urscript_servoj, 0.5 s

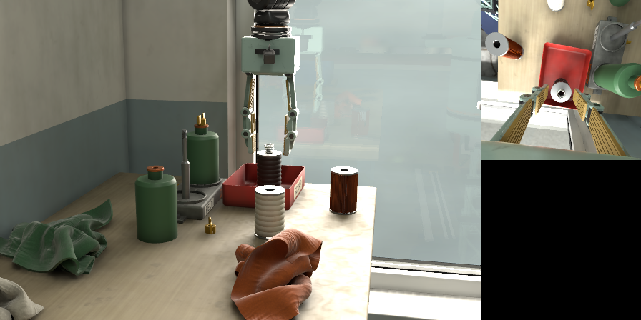R joints -53 51 103 1 27 53, 494 631 117, -1 0 -100, 1 100 0, 69. Torso joints 269. Base. Camera -934 375 436, 95 22 -24, 22 -98 0
servoj([-0.9337, 0.8839, 1.7891, 0.0144, 0.4688, 0.9313])
rq_move(154)
set_torso([0.269])
set_base([0.000, 0.000, 0.0000])

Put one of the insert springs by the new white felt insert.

servoj([-0.9337, 0.8806, 1.7869, 0.0144, 0.4777, 0.9313])
rq_move(212)
set_base([0.000, 0.000, -0.0002])
